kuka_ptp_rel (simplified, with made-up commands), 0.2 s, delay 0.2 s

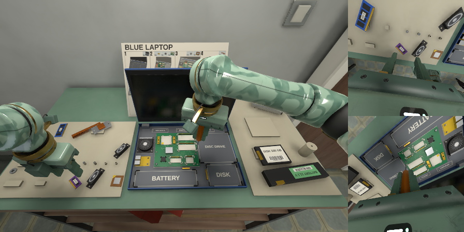R joints 81 27 -75 111 124 -128 -35, 424 -83 125, 1 0 -100, 33 95 0, 16. L joints 105 74 -112 136 108 -93 88, 332 296 82, 0 0 -100, -5 -100 0, 47. Torso joints 323. Base. Head -1 47. Camera 151 -1 508, 68 -1 -73, -1 -100 0

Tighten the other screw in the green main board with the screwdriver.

R: PTP_REL {A1 -2.34, A2 -0.26, A3 1.32, A4 -0.11, A5 -1.13, A6 -1.35, A7 -8.61}
R: GRIP(13.0)
L: PTP_REL {A1 -0.03, A2 0.00, A3 0.00, A4 -0.09, A5 0.00, A6 0.04, A7 -0.10}
